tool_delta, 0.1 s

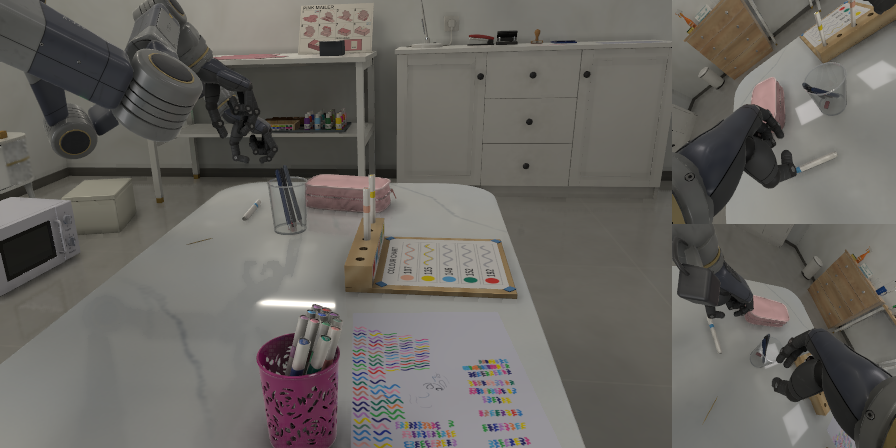R -204 180 1098, 2 100 -1, 84 -1 54, 23, tips 15 28 124, 24 66 125, 6 66 125, -10 40 66, -21 39 59. L -194 290 1272, -1 100 -8, -100 0 7, 11, tips 18 -29 107, 18 -65 108, 6 -43 74, -10 -40 66, -22 -39 60. Base. Camera 404, -1 33 95, 100 3 0

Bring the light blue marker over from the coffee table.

R500500500500500500501t500500500i500500500m500500500r500501499l501500500 L490511542500493502501t500500500i500500500m500500500r500500500l500500500 B500500500
